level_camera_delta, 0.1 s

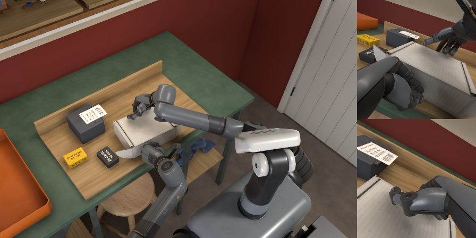R -93 1089 946, -15 98 -9, -55 -1 83, 0, tips 77 43 99, 26 72 126, 6 44 75, -13 40 67. L -21 1124 814, 21 61 76, 96 0 -27, 0, tips 16 -35 123, 24 -48 124, 6 -43 74, -13 -40 67. Base. Camera 1167, 5 76 65, 100 -6 0

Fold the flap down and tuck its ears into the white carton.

R501503496499500500501t500501500i499487497m500500499r500500500 L495501506500501500500t501496501i500498501m500499501r500500500 B500500500
